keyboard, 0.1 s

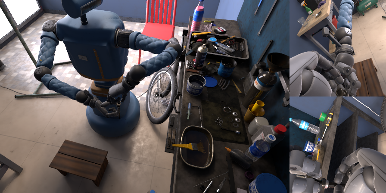R -135 789 590, 97 -3 23, 22 44 -87, 0, tips 17 36 107, 24 52 109, 6 45 63, -14 43 56. L -139 730 591, 0 100 0, 99 0 13, 24, tips 16 -27 123, 25 -67 125, 6 -67 124, -13 -40 67. Camera 876, 0 76 65, 100 0 0

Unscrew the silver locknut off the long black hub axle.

L> e12
